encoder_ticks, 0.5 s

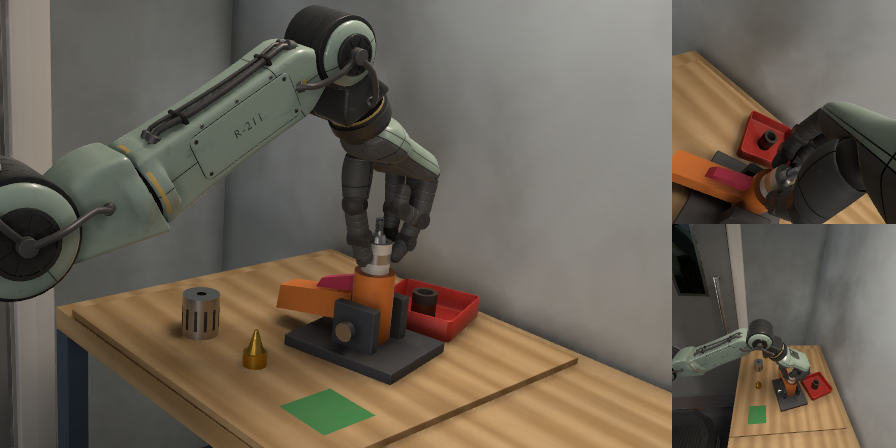R joints 6 29 92 5 -85 -8, 738 -35 138, 0 0 -100, 100 5 0, 23, tips 19 35 148, 30 78 149, 8 77 150, -13 52 68. Torso joints 729. Camera 24 -684 450, 68 68 -29, 72 -69 8
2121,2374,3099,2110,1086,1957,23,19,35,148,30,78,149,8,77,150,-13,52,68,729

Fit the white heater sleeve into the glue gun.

2121,2377,3102,2110,1081,1958,28,19,32,149,30,81,149,8,80,150,-13,52,68,729
